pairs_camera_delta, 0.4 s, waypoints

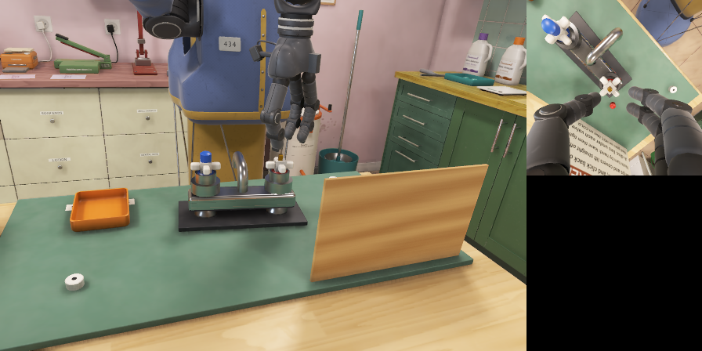R 45 -77 727, -5 90 43, 55 -34 76, 44, tips 0 -34 177, 15 33 178, -15 33 178. Base. Camera 410, 6 -91 -41

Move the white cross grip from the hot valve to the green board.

position x=-9 y=+43 z=+21 rotation rx=+0.2 ry=+0.5 rz=+0.0 grip=+1 thumb thumb_x=+0 thumb_y=+0 thumb_z=+0 index index_x=+0 index_y=+0 index_z=+0 middle middle_x=+0 middle_y=+1 middle_z=+0
